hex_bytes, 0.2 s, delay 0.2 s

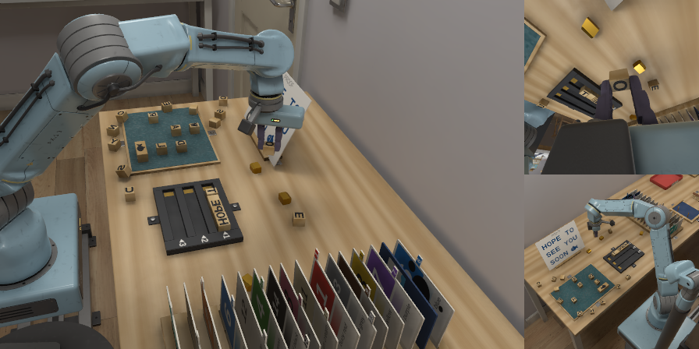R 29 529 862, 1 100 0, 98 -1 -18, 23. Camera 632, 3 58 82, 100 -5 0

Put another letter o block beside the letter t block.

7535DF88E8087F75CFC28
